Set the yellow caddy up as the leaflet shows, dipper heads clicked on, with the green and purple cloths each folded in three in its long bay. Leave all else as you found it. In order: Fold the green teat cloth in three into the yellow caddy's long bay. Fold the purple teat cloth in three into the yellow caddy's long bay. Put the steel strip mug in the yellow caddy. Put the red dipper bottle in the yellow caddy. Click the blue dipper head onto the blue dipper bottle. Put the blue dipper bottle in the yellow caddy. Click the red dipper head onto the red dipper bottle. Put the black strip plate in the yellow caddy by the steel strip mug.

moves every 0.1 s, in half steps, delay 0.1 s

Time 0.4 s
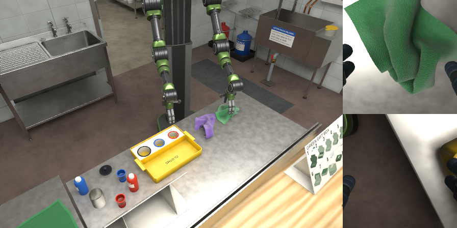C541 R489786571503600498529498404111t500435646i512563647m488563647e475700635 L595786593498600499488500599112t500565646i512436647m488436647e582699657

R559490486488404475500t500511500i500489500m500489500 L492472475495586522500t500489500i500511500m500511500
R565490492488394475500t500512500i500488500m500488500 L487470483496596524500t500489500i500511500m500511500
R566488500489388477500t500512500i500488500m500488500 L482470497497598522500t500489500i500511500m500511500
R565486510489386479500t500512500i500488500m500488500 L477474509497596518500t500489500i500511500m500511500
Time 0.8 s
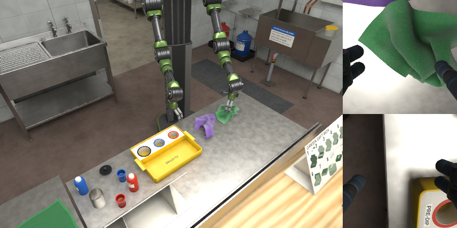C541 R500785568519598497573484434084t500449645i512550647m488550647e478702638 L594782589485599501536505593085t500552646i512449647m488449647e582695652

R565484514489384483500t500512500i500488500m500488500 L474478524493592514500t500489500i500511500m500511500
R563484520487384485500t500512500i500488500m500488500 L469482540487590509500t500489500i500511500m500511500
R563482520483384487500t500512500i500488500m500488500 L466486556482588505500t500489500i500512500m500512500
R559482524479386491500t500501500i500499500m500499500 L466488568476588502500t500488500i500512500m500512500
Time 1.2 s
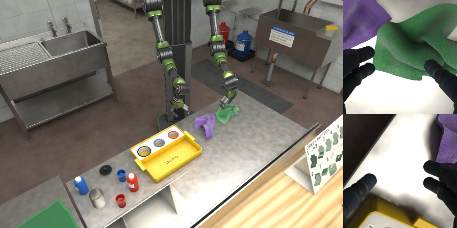C541 R511783570527596507596473495055t500463646i512535647m488535647e482706644 L589778592479598506578513561059t500538646i512463647m488463647e577704661

R559480524476386494500t500509498i500493499m500493499 L465488576472590498500t500495499i500504499m500504499
R557480524474386496500t500505500i500496500m500496500 L467490578470592496500t500485496i500511497m500511497
R558482526474386500500i500495500m500495500 L465494576472596492500t500495499i500504499m500504499
R558486528474386502500t500504500i500496500m500496500 L465498572475598490500t500487496i500511498m500511498
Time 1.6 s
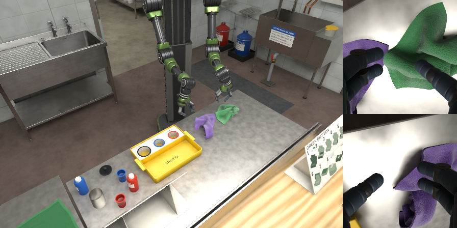C541 R522780574524596512576474560041t500471645i512529646m488529646e483712654 L584777604481598501598518509034t500525644i512474645m488474645e572720686

R558492530474386506500t500516495i500487497m500487497 L464506568479602487500t500502501i500499501m500499501
R560498532473386510500t500505499i500496499m500496499 L462512570483604485500t500505502
R560508534475388512500t500496502i500502501m500502501 L459518572489604483500
R562516536477392515500t500491503 L459524576493600482500
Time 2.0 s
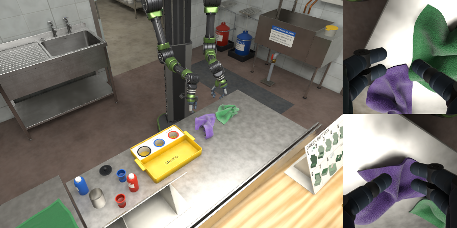C541 R532779578512599510521488597024t500480643i512521645m488521645e483717663 L578778616489599498586509450033t500525645i512475646m488475646e569726710

R554520531479408513500 L466524568497586482500
R543518525483428511500 L474520556499568484500
R527512516488454507500 L484510537499544490500
R514506507494476504500 L491506519500524494500
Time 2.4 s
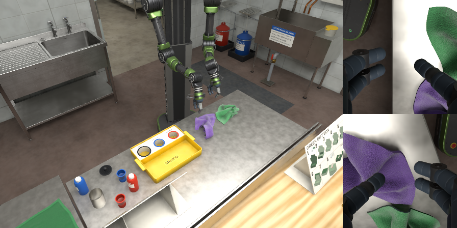C541 R541782583501600501470499595036t500473646i512526647m488526647e484719668 L573782627499600500553501415036t500527645i512474646m488474646e569727727

L496500506500508498500
hold
L498500502
hold
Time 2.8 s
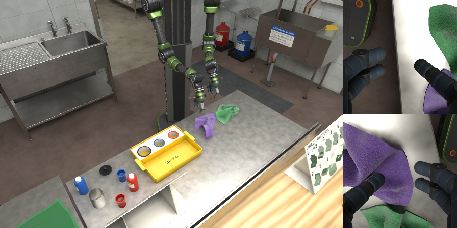C541 R542782583499600500464500593036t500472646i512526647m488526647e484719669 L572782628500600500548500412036t500527645i512474646m488474646e570727730

hold
hold
R498498504 L498498504
R498498504 L498498504
R498498504
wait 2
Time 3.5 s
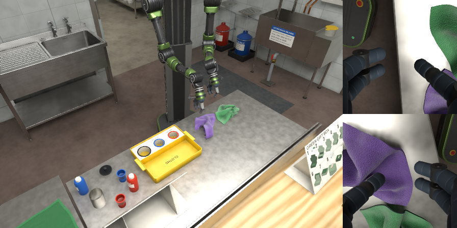C541 R542782584500600500464500593036t500472646i512526647m488526647e484719669 L572782629500600500548500412036t500527645i512474646m488474646e570727731

B501499501
B505495509
B511488524
B519480540
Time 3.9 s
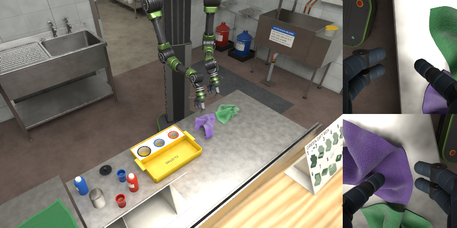C541 R544782583499600500462500592036t500472646i512526647m488526647e483719668 L573782629500600500550500413036t500527645i512474646m488474646e569727730

B527473552
B532469562
B535466568
B535466569
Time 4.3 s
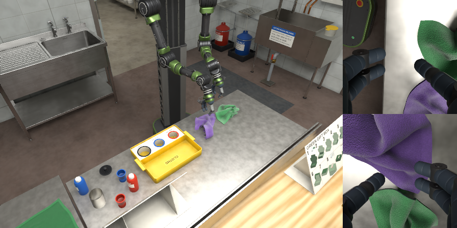C541 R559782576500600500447500585036t500472646i512526647m488526647e485719652 L580782626500600500563500423036t500527645i512474646m488474646e560727726

B534467567
B531470561
B525475551
B518482538
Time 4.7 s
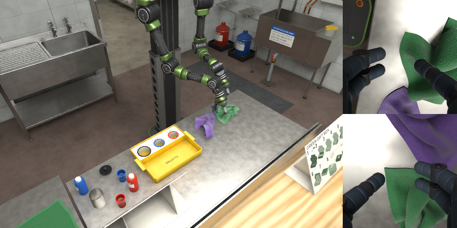C541 R578783570500600500431500573036t500472646i512526647m488526647e491719630 L589782623500600500577500437036t500527645i512474646m488474646e550727718

B511489523
hold
hold
hold
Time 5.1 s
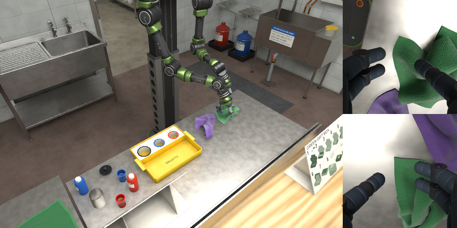C541 R584783570500600500427500569036t500472646i512526647m488526647e495719623 L592782623500600500581500441036t500527645i512474646m488474646e546727715

hold
hold
L498500496
hold
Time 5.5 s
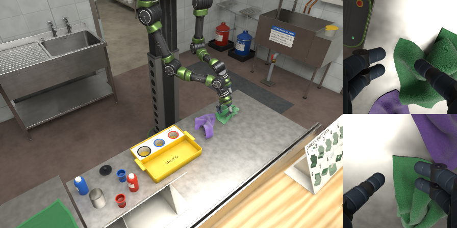C541 R584782570500600500427500569036t500472646i512526647m488526647e495719623 L592782624500600500581500441036t500527645i512474646m488474646e546727715

hold
hold
hold
hold
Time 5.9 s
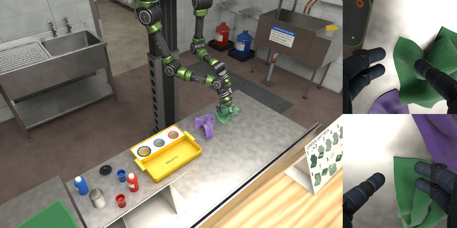C541 R584782570500600500427500569036t500472646i512526647m488526647e495719623 L592782624500600500581500441036t500527645i512474646m488474646e546727715

hold
hold
R502514506502498500500t500495500i500506500m500506500 L498514494t500506500i500494501m500494501
R503532514502498502500t500494500 L499532488
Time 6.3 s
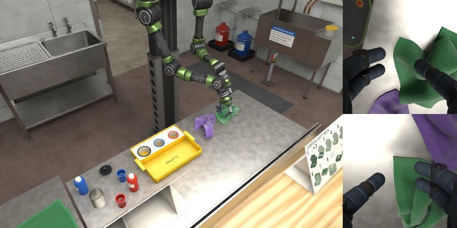C541 R584782570500600500427500569037t500472646i512526647m488526647e495719623 L592782624500600500581500441036t500527645i512474646m488474646e546727715

R508556525504496504500 L499556480498498498500i500495500m500495500
R510570529504496504500t500498500 L500572474498498496500
R508574525504496504500 L501576478
R505570516504496502500 L499570484
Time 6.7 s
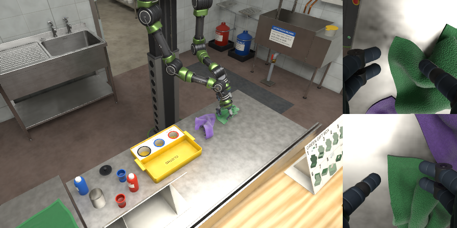C541 R585792574497600502426497567047t500467646i512532647m488532647e497718622 L592792620501600500581499442047t500533645i512468646m488468646e547727712

R501558510 L498558494
R500544504 L498544498498500500500
R498528504 L498526500
R498512502 L498512502
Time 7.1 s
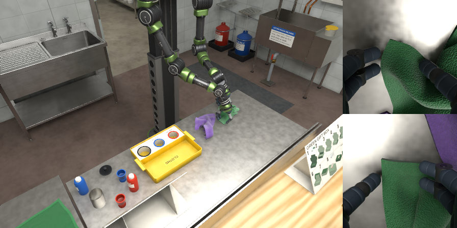C541 R586802575496600503425495566048t500467646i512532647m488532647e501716621 L592802618502600499581498442048t500533645i512468646m488468646e549727709

hold
hold
hold
hold
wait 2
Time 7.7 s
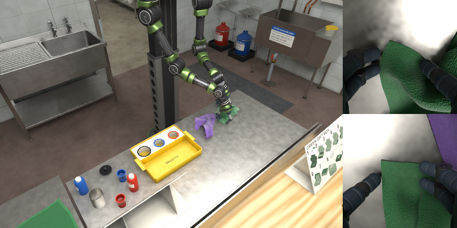C541 R586803575497600503425495566048t500467646i512532647m488532647e502716621 L592803618502600499581498442048t500533645i512468646m488468646e549727709

L500500500
hold
hold
R498502502t500499500 L500502500t500501500
R498504502 L498504500
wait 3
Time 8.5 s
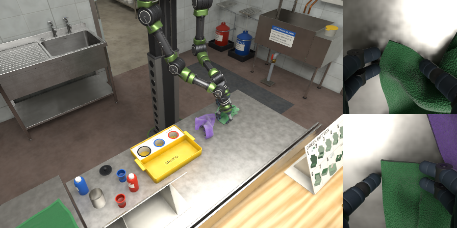C541 R586803575497600503425496566048t500467645i512532647m488532647e502715621 L592803618502600499581498442048t500533645i512468646m488468646e549727708

Rt500505500i500495500m500495500 Lt500496500i500505500m500505500
hold
Ri500495500m500495500 Lt500496500
Rt500505500i500495500m500495500 Lt500496500i500505500m500504500
Rt500505500i500495500m500495500 Lt500496500i500505500m500504500
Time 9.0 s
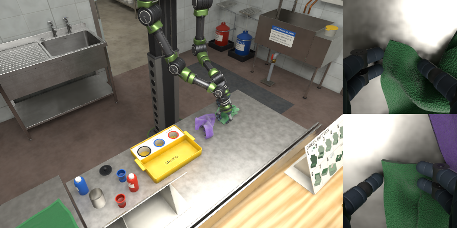C541 R586803575497600503425496566040t500471645i512528647m488528647e502715620 L592803618502600498581497442041t500530645i512472646m488472646e549727708

Rt500505500i500495500m500495500 Lt500496500m500504500
Rt500505500i500495500m500495500 Lt500496500i500505500m500504500
Rt500505500i500495500m500495500 Lt500496500i500504500m500504500
Rt500504500i500495500m500495500 Lt500496500i500504500m500504500
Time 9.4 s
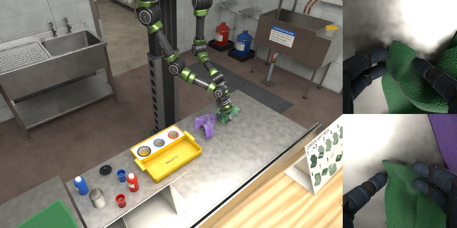C541 R586803575497600503425495566030t500476645i512523646m488523646e502715620 L592803618502600498581497442032t500527645i512478646m488477646e549727708

Rt500504500i500495500m500495500 Lt500496500i500504500m500504500
Rt500504500i500495500m500496500 Lt500496500i500504500m500504500
Rt500504500i500496500m500496500 Li500504500m500504500
Rt500504500i500496500m500496500 Lt500497500i500505500m500504500
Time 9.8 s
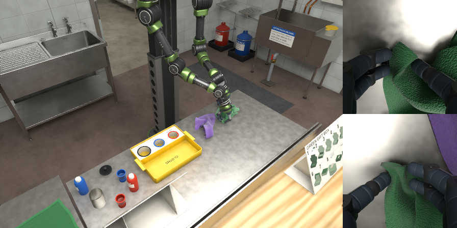C541 R586803575497600503425495566019t500481645i512517646m488518646e502715620 L592803618502600498581497442023t500522645i512482646m488481646e549727708

Rt500504500i500496500m500496500 Lt500497501m500504500
Rt500504500i500496500m500496500 Lt500497501i500505500m500504500
Rt500505500i500496500 Lt500496500i500505500m500504500
Rt500505500i500496501m500496501 Lt500496500i500505500m500504500
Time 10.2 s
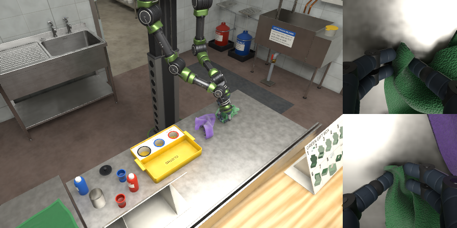C541 R586803575497600503425495566010t500485645i512512646m488514646e502715620 L592803618502600498581497442015t500519645i512487646m488486646e549727708

Rt500505500 Lt500496500i500505500m500504500
Rt500506500i500496500m500496500 Lt500496500i500505500m500505500
Rt500507500i500494500m500494500 Lt500496500i500505500m500505500
Rt500502499 Lt500496500i500506499m500505500
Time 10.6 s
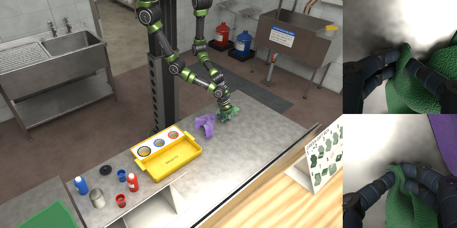C541 R586803575497600503425495566006t500488647i512510647m488512647e502715620 L592803618502600498581497442006t500515645i512492647m488490647e549727708

Rt500506497i500496498m500496498 Lt500496500i500506499m500505500
Rt500513494i500491496m500491496 Lt500501500i500506499m500506499
Rt500519492i500488495m500488495 Lm500506499
Rt500520491i500486494m500486494 Lt500496499i500504498m500503499
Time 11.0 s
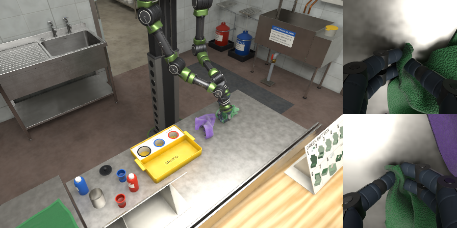C541 R586803575497600503425495566003t500489646i512509647m488510647e502715620 L592803618502600498581497442002t500514645i512495648m488495647e549727708

L500504502t500490497i500508496m500507497
Lt500485494i500512494m500510495
Lt500484493i500513493m500512494
Lm500511494
hold
R496492500 L498490502i500512494
R496468502 L498466502
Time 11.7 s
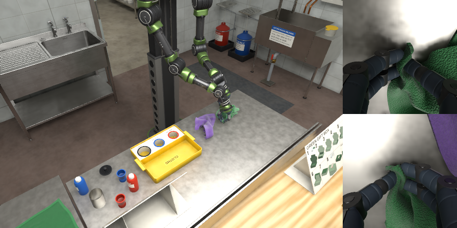C541 R586803575497600503425495566002t500490646i512509647m488510647e502715620 L592803618502600498581498442000t500512645i512497647m488496646e549727708

R496446502 L498444502
R498432502 L498432502
R498442502 L496442502
R498462502 L496464502
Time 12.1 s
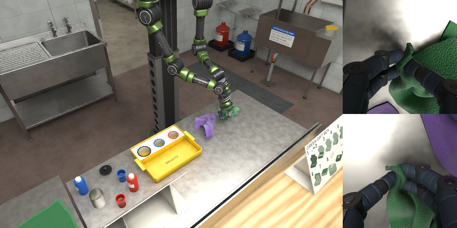C541 R586794575497600503425495566002t500490646i512509647m488510647e499717622 L593795618502600499581498442000t500512645i512497647m488496646e548727710

L498484500
hold
hold
hold
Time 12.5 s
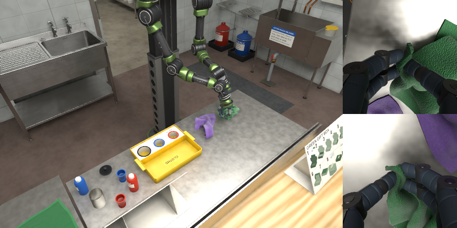C541 R586791575497600503425495566002t500490646i512509647m488510647e498718622 L592791618502600499581498442000t500512645i512497647m488496646e548727710

hold
hold
R496478498500508500500 L498478498
R492452496500518500500 L502452494
R491416489500530500500 L505416486
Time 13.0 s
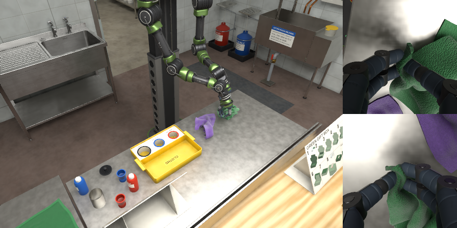C541 R586791575496600503426495567002t500490646i512509647m488510647e498718622 L592791618502600499581498442000t500512645i512497647m488496646e548727710

R487390487500540500500 L507388480
R485370483500546500500 L510368477500498500500
R483360481500550500500 L510360477
R479358477500552500500 L514360469
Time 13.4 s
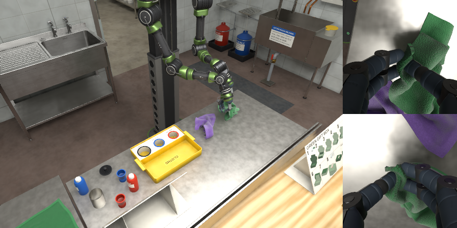C541 R584774573498600504441495581002t500490646i512509647m488510647e497718623 L594774615502600498581498442000t500512645i512497647m488496646e549727707

R476360472498554502500 L517362461
R468366464498556502500 L523368449
R463372454498556502500 L528372440
R453382445498556500500m500487495 L535382426502498500500
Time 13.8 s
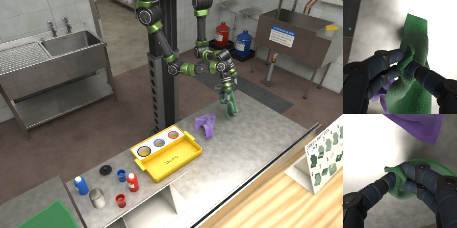C541 R581751568499600504469496595001t500490646i512508647m488510647e501716621 L597751609502600498582498442000t500512645i512497647m488496646e554726695

R448390437496556500500 L539390416
R444404432496554502500 L544402409502498502500
R442416430496550502500 L544414407
R452434441496542502500 L537434418
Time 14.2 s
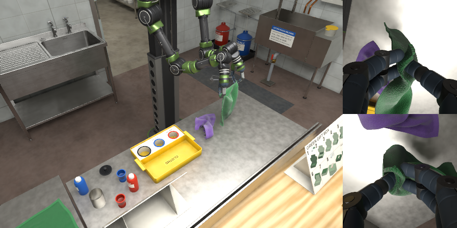C541 R573732558501600502501498600001t500491646i512508647m488510647e505712615 L604732595501600500582499443000t500512645i512497647m488496646e562720675

R461452455496530502500 L528452438
R476472474498518502500 L516472465
hold
L500494500500500500500
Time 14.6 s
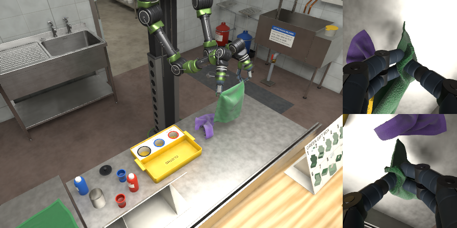C541 R566723549500600500521500598001t500491646i512508647m488510647e507709609 L609723582500600500582500443000t500512645i512497647m488496646e567713661

L500498504
hold
L500500502
hold
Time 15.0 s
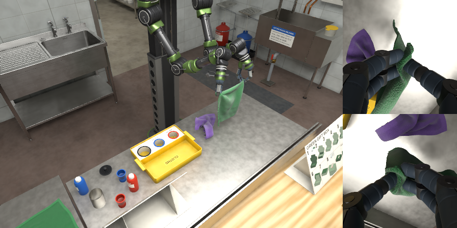C541 R565722549500600500522500597001t500491646i512508647m488510647e507709609 L609722582500600500582500443000t500512645i512497647m488495647e568713660

hold
hold
hold
hold
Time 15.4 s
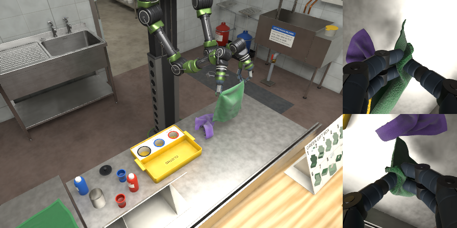C541 R565722549500600500522500597001t500491646i512508647m488510647e507709609 L609722582500600500582500443000t500512645i512497647m488495647e568712660

hold
hold
hold
hold
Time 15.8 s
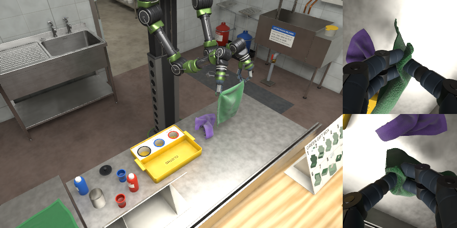C541 R565722549500600500522500597001t500491646i512508647m488510647e507709609 L609722582500600500582500443000t500512645i512497647m488495647e568712660

hold
hold
hold
hold
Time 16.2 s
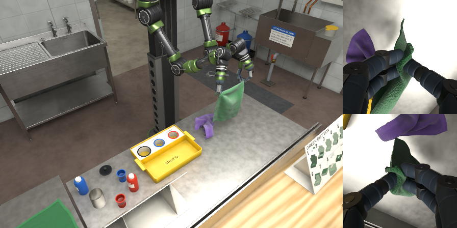C541 R565722549500600500522500597001t500491646i512508647m488510647e507709609 L609722582500600500582500443000t500512645i512497647m488495647e568712660

hold
hold
hold
hold
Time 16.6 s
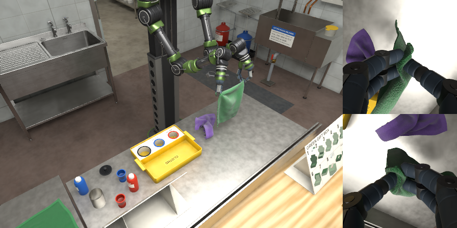C541 R565722549500600500522500597001t500491646i512508647m488510647e507709609 L609722582500600500582500443000t500512645i512497647m488495647e568712660

B500499500
B500494500
B501487500
B502479501
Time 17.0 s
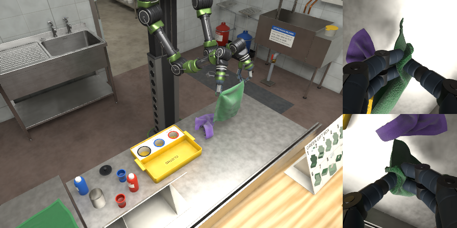C541 R565722549500600500522500597001t500491646i512508647m488510647e506709608 L609722582500600500582500443000t500512645i512497647m488495647e567712659

B502471501
B502464501
B502458500
B503452501
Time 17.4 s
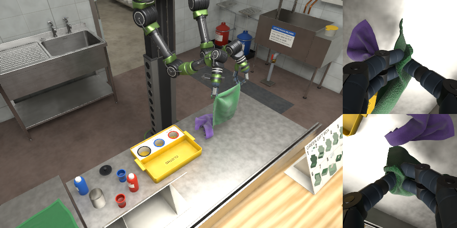C541 R557722541500600500522500598001t500491646i512508647m488510647e497709600 L600722574500600500582500443000t500512645i512497647m488495647e558712652

B503447501
B503443501
B503440501
B504437502
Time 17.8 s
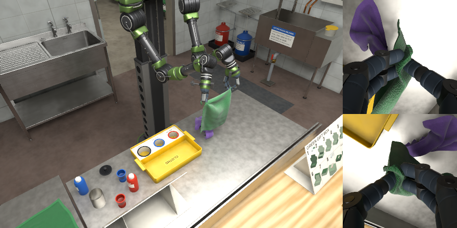C541 R539722526500600500522500598001t500491646i512508647m488510647e480709586 L583722559500600500583500444000t500512645i512497647m488495647e541712637

B504435502
B504433501
B504433501
B504434501
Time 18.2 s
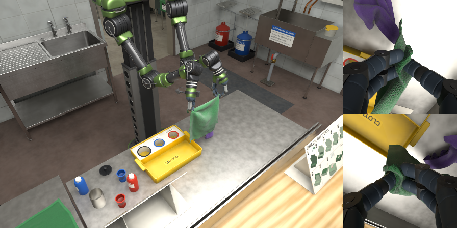C541 R518722508500600500521500598001t500491646i512508647m488510647e459709567 L562722541500600500583500444000t500512645i512497647m488495647e519712619

B504436501
B504439501
B503443501
B503447501
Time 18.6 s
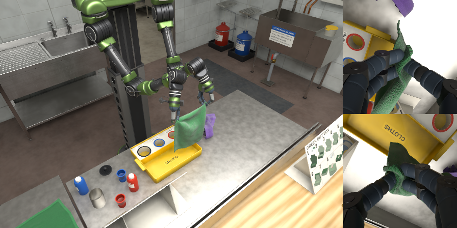C541 R497722489500600500521500598001t500491646i512508647m488510647e438709548 L540722522500600500583500444000t500512645i512497647m488495647e498712600

B503451501
B503457501
B502464501
B502471501
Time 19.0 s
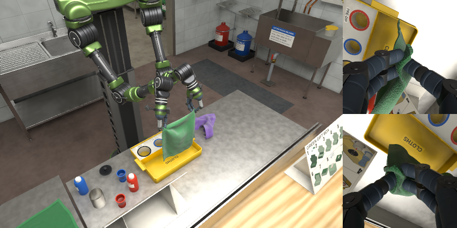C541 R481722475500600500521500598001t500491646i512508647m488510647e422709534 L524722508500600500583500444000t500512645i512497647m488495647e482712586

B501478501
B501485500
B500493500
hold
